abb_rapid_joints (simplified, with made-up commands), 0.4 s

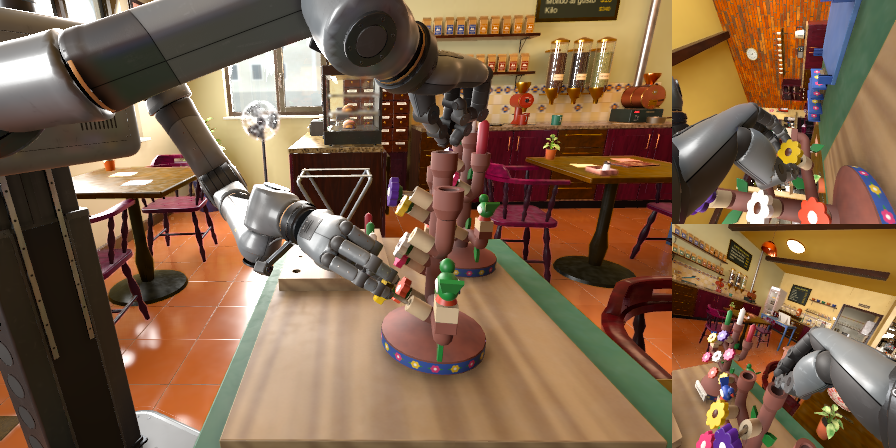R joints 72 17 -31 53 88 -52 -21, 746 96 327, 3 56 -83, 58 67 47, 0, tips 16 41 123, 24 52 125, 6 50 124, -13 42 61. L joints 23 15 -40 82 -45 -25 23, 690 10 143, 84 20 -51, -44 79 -43, 29, tips 17 -21 123, 26 -70 125, 6 -65 124, -14 -43 56. Torso joints 712. Base. Camera 824 -410 369, -41 86 -31, 91 42 -2
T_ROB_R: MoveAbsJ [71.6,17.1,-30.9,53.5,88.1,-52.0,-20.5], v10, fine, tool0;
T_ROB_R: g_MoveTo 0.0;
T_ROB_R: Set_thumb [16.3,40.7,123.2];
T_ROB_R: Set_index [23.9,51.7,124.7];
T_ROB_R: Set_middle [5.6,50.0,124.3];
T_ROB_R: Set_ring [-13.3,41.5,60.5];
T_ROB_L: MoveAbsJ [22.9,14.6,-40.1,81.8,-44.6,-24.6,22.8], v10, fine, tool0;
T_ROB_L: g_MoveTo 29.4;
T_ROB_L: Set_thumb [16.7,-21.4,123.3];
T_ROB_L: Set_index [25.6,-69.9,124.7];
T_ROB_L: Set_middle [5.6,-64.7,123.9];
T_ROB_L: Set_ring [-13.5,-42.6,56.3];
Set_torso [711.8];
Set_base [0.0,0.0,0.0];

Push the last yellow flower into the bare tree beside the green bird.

T_ROB_R: MoveAbsJ [73.9,13.6,-30.1,43.4,89.9,-52.4,-27.2], v150, fine, tool0;
T_ROB_R: Set_thumb [17.0,43.2,122.5];
T_ROB_R: Set_index [23.8,50.1,123.7];
T_ROB_R: Set_middle [5.6,49.2,123.2];
T_ROB_R: Set_ring [-13.5,41.5,60.6];
T_ROB_L: MoveAbsJ [24.7,12.3,-37.6,75.3,-47.7,-20.6,25.2], v80, fine, tool0;
T_ROB_L: g_MoveTo 14.0;
T_ROB_L: Set_thumb [19.8,-44.9,117.2];
T_ROB_L: Set_index [24.6,-54.8,120.7];
T_ROB_L: Set_middle [5.6,-56.6,120.7];
T_ROB_L: Set_ring [-13.4,-42.4,56.4];
Set_base [-0.1,0.0,0.0];
